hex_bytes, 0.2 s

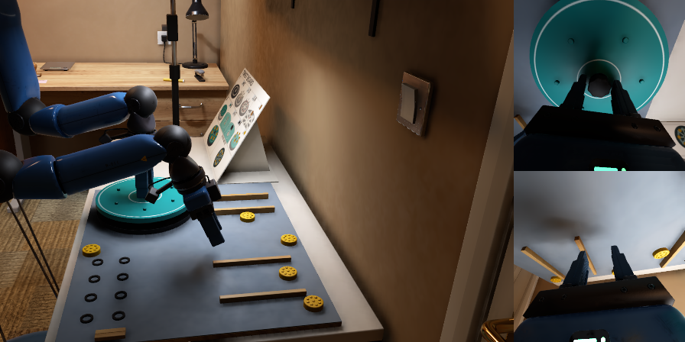R -68 538 919, 38 92 7, -17 0 98, 43. L -259 529 1111, 0 100 -1, 1 1 100, 47. Base. Camera 1388, 2 39 92, 100 -4 0

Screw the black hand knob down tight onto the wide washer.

8008008008008008008A67FE7FF8087E9806304814800800800
